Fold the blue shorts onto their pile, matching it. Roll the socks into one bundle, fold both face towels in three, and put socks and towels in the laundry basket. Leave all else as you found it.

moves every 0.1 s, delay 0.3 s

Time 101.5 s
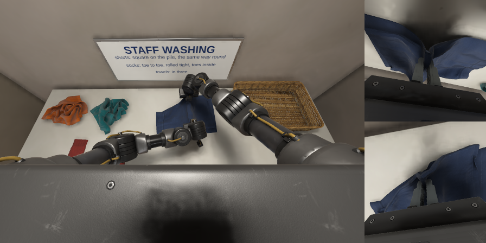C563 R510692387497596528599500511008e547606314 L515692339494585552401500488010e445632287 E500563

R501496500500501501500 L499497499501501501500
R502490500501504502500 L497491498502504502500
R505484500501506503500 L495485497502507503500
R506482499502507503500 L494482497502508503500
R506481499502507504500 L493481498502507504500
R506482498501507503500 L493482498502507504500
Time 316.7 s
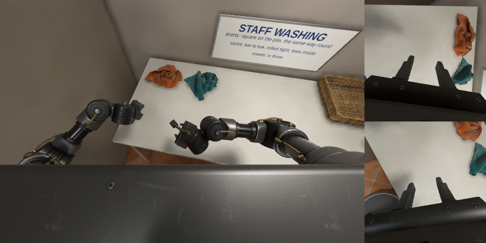C563 R498668322470578554545461581049e588623300 L443668350500582557555453569051e390626275 E500563

R502501502 B563497451
B565497450
B564497450
B559497454
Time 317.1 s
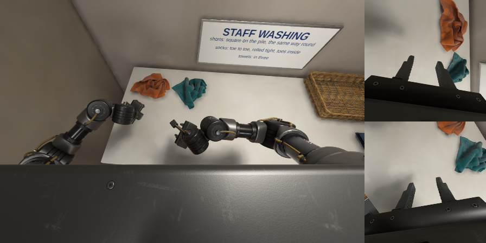C563 R498668320470579554545462581049e588623297 L443669349500583556555453569051e390626272 E500563

B553498458
B543498468
B530499477
B516499487
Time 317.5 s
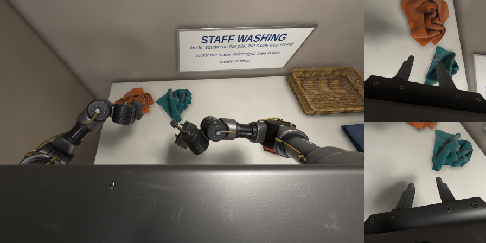C563 R498668320470579554545462581049e588623297 L443669348500583556555453569051e390626272 E500563

R499498495 L498497495
L498497495
hold
R500500501
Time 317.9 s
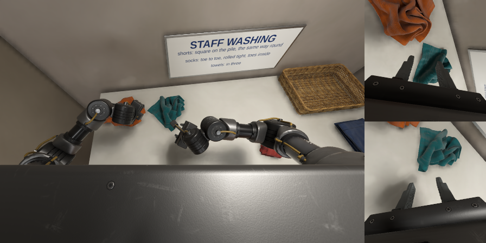C563 R497668320470579554545462581049e587623297 L443669348499583556555454569051e390626272 E500563

hold
hold
hold
hold
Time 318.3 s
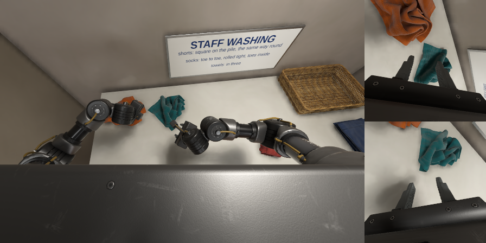C563 R497668320470579554545462581049e588623298 L443668349500583556555453569051e390626273 E500563

L501505507497500501497 B500500500
L503512516493501501500
L505516522491501501500
L505516521490502502497
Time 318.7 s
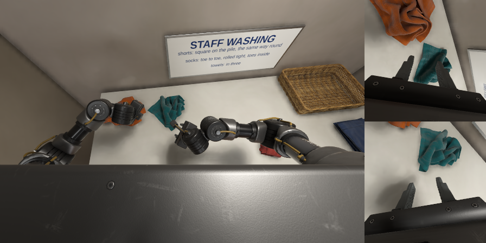C563 R498668321470579554545462581049e588623298 L443669350499583556556454569051e391626274 E500563

L504514518491502502500
L503514516491501502500
L502514515491501501500
L503514515491501501497
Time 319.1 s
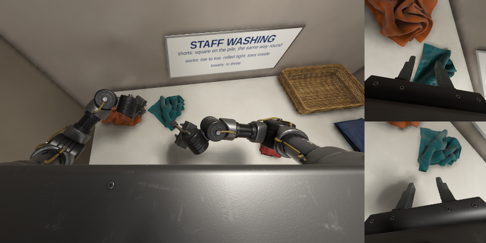C563 R497668320470579554545462581049e587623297 L445675357499589545558464573045e399625283 E500563

L502514516491502502500
L503515515491502502500
L502514513491501502500
L503515511491501501497
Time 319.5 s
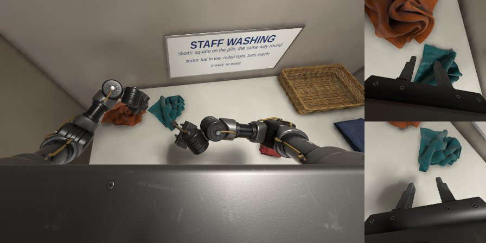C563 R498668320470579554545462581049e588623298 L446681363498594534560474576042e406622293 E500563

L502514510491501501500
L502514510491501502500
L502514509491501502500
L502514508491502502497
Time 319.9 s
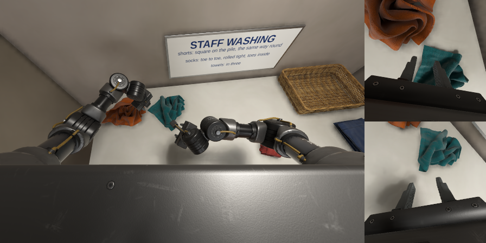C563 R497668321470579554545462581049e587623298 L446686368497598522562485577039e413618301 E500563

L501514507491502502500
L501514505492501501500
L501514505495500501500
L501514505
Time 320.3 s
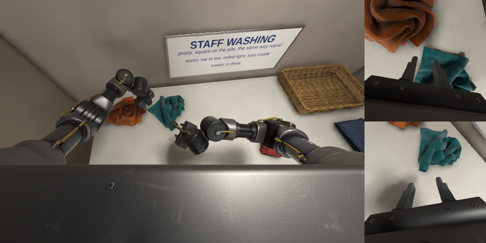C563 R497668320470579554545462581049e587623298 L447692371495599510563496577036e421612309 E500563

L501514505
L500514505
L500514505
L501514504
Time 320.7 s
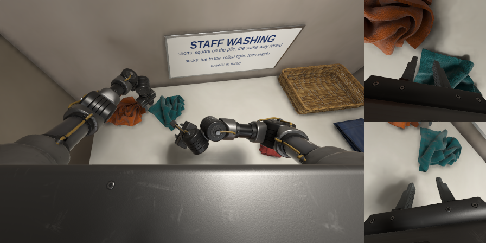C563 R497668320470579554545462581049e587623298 L448698373494600505564500577036e429608314 E500563

L501514503
L501513502e515498502
L500508501
L500504500
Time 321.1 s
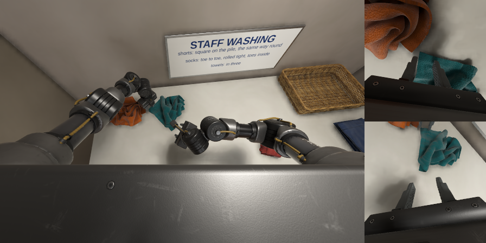C563 R497668320470579554545462581049e587623298 L448703375494600505564500577036e435606315 E500563

hold
hold
hold
L500500500
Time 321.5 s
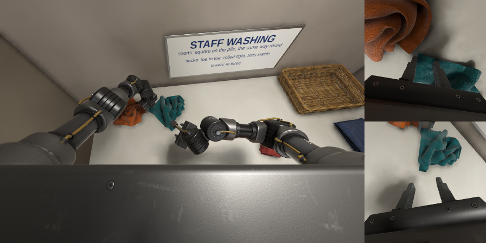C563 R497668321470579554545462581049e587623298 L448705375494600505564500577036e437606316 E500563

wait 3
L500501500
L500502500
L500503500
L500503500
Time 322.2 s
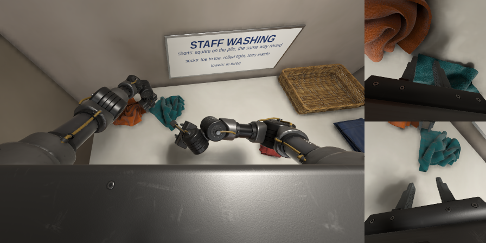C563 R497668320470579554545462581049e588623298 L448705375494600505563500577036e437606316 E500563

L500503500
L500503500
L500503500
L500503500
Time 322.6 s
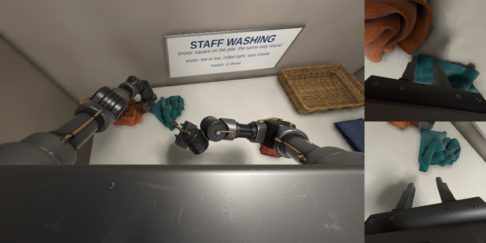C563 R497668321470579554545462581049e587623298 L447707375494600505563500577036e439605316 E500563

L500503500
L500503500500500500494
hold
hold
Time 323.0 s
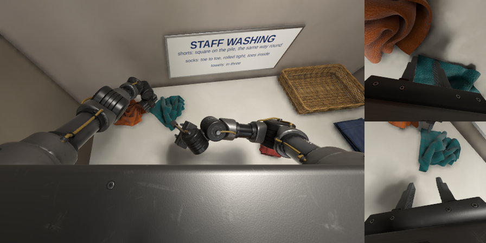C563 R497668321470579554545462581049e587623298 L448707375494600505563500577036e440605316 E500563

hold
L499502499500500500496
hold
L499503498499500500495
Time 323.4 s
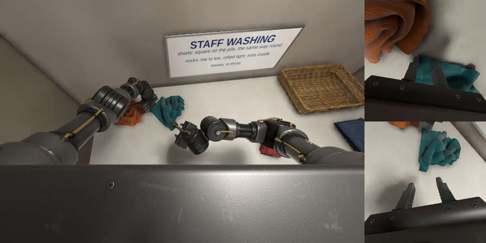C563 R497668321470579554545462581049e587623298 L448707376494600506564499577030e440605316 E500563

hold
L499503498500500501496
hold
L499503498500500500495
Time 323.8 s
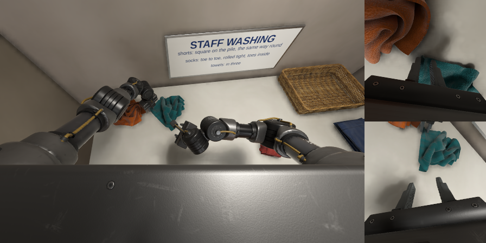C563 R497668321470579554545462581049e587623298 L448707376494600505564499577022e440605317 E500563

hold
L498503498499500500496
hold
L499503498499500501497
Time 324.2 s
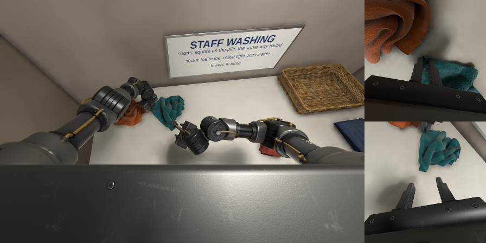C563 R497668321470579554545462581049e587623298 L448707376494600506564499577013e440605316 E500563

hold
L499502499500500500500
hold
L499503499
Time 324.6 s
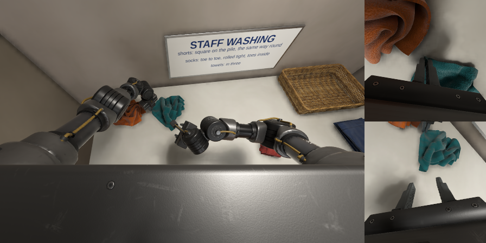C563 R497668321470579554545462581049e587623298 L448707376494600505564500577005e440604317 E500563

L499503499500500500490
hold
hold
hold
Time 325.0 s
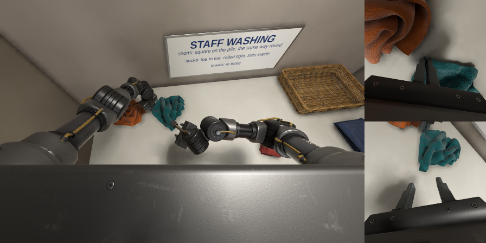C563 R497668321470579554545462581049e587623298 L448707376494600506564499577004e440605317 E500563

hold
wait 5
Re506505491
Re509509485
Re510510483
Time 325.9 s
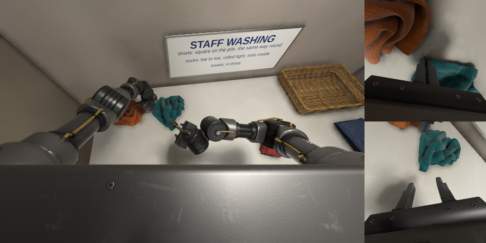C563 R497668321470579554545462581049e587623298 L448707376494600506564499577004e440605317 E500563

Re507507487
Re506506489
Re504505491
Re502505492
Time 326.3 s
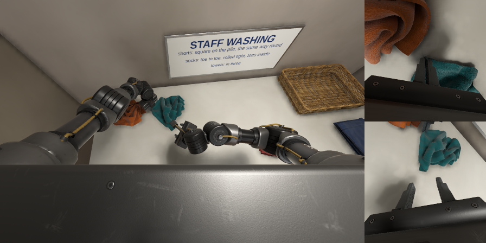C563 R497668321470579554545462581049e590627292 L447707376494600506564499577004e440605317 E500563

Re500505492
Re498505492
Re496505492
Re494506493
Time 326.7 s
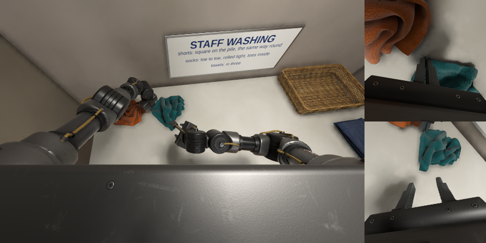C563 R498668321470579554545462581049e591630287 L448707376494600506564499577004e440605317 E500563

Re492507492
Re490508490
Re487509488
Re485510486
